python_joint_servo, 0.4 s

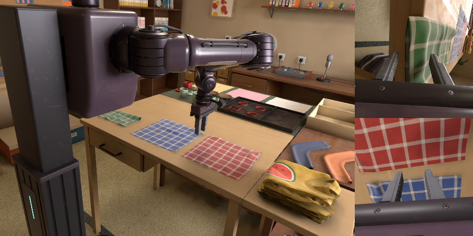R joints 93 35 -109 99 -72 -1 63, 470 -149 862, 0 0 -100, -100 0 0, 36. L joints 48 64 -90 41 -52 73 80, 421 469 777, 26 -81 -52, 1 -54 84, 53. Torso joints 728. Base. Camera -388 -655 1332, 74 55 -39, 61 -79 6
right.servo_j([1.618, 0.619, -1.905, 1.726, -1.260, -0.012, 1.096])
right.gripper.move(0.036)
left.servo_j([0.842, 1.121, -1.564, 0.714, -0.905, 1.282, 1.394])
left.gripper.move(0.053)
torso.move(0.728)
base.move(0.000, 0.000, 0.000)

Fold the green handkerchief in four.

right.servo_j([1.617, 0.619, -1.905, 1.725, -1.259, -0.012, 1.095])
left.servo_j([0.724, 1.140, -1.403, 0.732, -0.919, 1.306, 1.386])
left.gripper.move(0.031)
